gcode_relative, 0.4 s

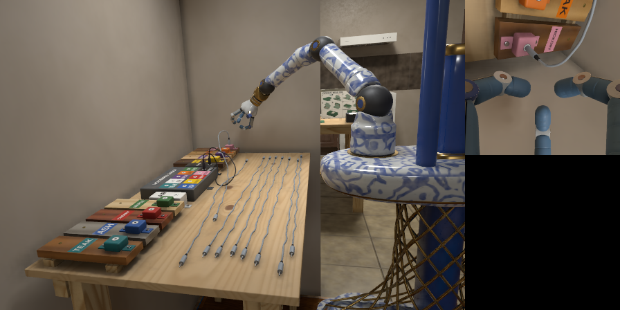R 630 -436 166, 66 -19 -73, 69 -22 69, 29, tips 0 -23 132, 19 11 132, -19 12 132. Base. Camera 244 1155 395, 25 -94 -23, -97 -24 -6

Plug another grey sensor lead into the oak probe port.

G91 G1 X-22.1 Y17.5 Z13.0 A-6.0 B7.5 C10.2 S29.5
